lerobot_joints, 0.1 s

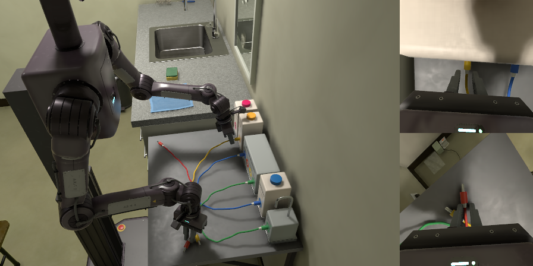R joints -17 12 -15 100 31 -89 111, 321 -259 15, -11 -17 -98, -83 55 -1, 14. L joints 20 16 -20 73 -45 -66 60, 560 183 59, 25 0 -97, -1 -100 0, 26. Torso joints 901. Base. Camera 337 -855 1057, 6 74 -67, 99 -12 -5
{"right_j1.pos": -17.0, "right_j2.pos": 12.4, "right_j3.pos": -15.2, "right_j4.pos": 99.8, "right_j5.pos": 30.8, "right_j6.pos": -88.8, "right_j7.pos": 110.6, "right_grip.pos": 13, "left_j1.pos": 20.0, "left_j2.pos": 15.8, "left_j3.pos": -19.6, "left_j4.pos": 72.6, "left_j5.pos": -44.8, "left_j6.pos": -65.9, "left_j7.pos": 60.4, "left_grip.pos": 23, "t1.pos": 901.3, "forward.pos": 0.0, "left.pos": 0.0, "turn_left.pos": 0.0}

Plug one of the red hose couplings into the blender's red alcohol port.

{"right_j1.pos": -17.0, "right_j2.pos": 12.4, "right_j3.pos": -15.2, "right_j4.pos": 99.8, "right_j5.pos": 30.8, "right_j6.pos": -88.8, "right_j7.pos": 110.6, "right_grip.pos": 0, "left_j1.pos": 20.0, "left_j2.pos": 15.8, "left_j3.pos": -19.6, "left_j4.pos": 72.6, "left_j5.pos": -44.8, "left_j6.pos": -65.9, "left_j7.pos": 60.4, "left_grip.pos": 23, "t1.pos": 901.3, "forward.pos": 0.1, "left.pos": -0.1, "turn_left.pos": 0.0}
